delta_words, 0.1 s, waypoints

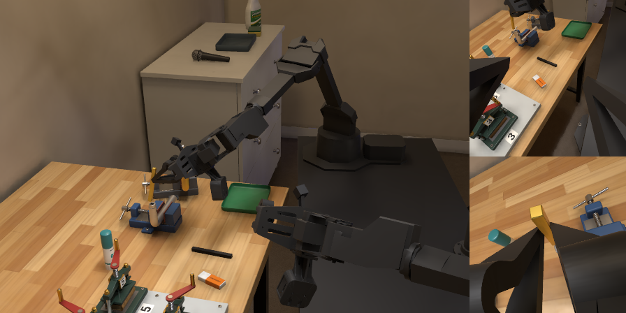R -195 624 1131, -82 56 12, 25 17 95, 7. L 60 516 790, -33 39 86, 91 38 17, 66. Camera 792, -1 45 89, 100 3 0

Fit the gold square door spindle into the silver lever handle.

R down 8 away 1 tipaway 0 close 7 L up 1 tipaway 0
